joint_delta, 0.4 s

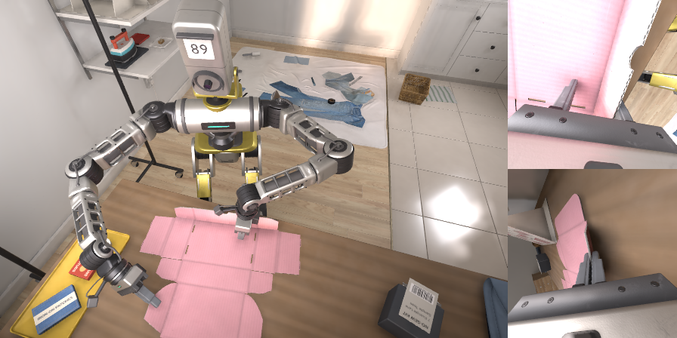R joints 79 46 -86 73 -62 42 28, 622 -180 36, 44 64 -63, -11 -66 -74, 2. L joints 99 32 -104 107 -79 74 -28, 394 71 21, -6 -12 -99, -98 19 4, 54. Torso joints 247. Base. Camera 834 91 850, -65 3 -76, 5 100 0

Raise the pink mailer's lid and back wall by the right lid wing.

R499496501492502504495498 L478495488493478482500499 B500500500
